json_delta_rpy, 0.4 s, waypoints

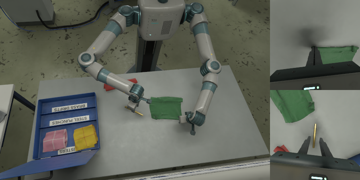R 628 -231 960, 0 1 -100, 80 -60 0, 40. L 721 98 902, -29 0 -96, 1 -100 0, 2. Base. Camera 1030 -316 2045, -45 8 -89, 11 99 4

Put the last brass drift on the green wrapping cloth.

{"right": {"position": {"x": -2.9, "y": -3.5, "z": -2.4}, "rotation": {"roll": -0.1, "pitch": 0.1, "yaw": 1.6}}, "left": {"position": {"x": -0.1, "y": 0.2, "z": -1.4}, "rotation": {"roll": -0.1, "pitch": 0.0, "yaw": 0.1}, "grip": 0.00}, "base": {"forward": 0.0, "left": 0.1, "turn_left": 0.0}}
